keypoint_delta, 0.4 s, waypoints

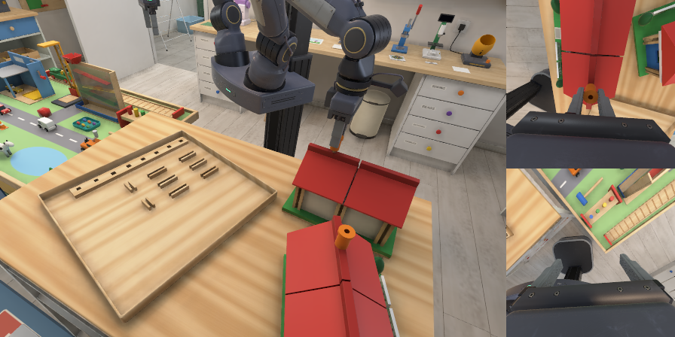R -399 295 1213, 0 100 0, -49 0 87, 110. L 214 352 536, 1 100 0, -50 0 -87, 25. Base. Camera 1345, 3 65 76, 100 -4 0

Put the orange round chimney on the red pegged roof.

R500500500500500500500500500 L500510500492500486507500514 B500500500
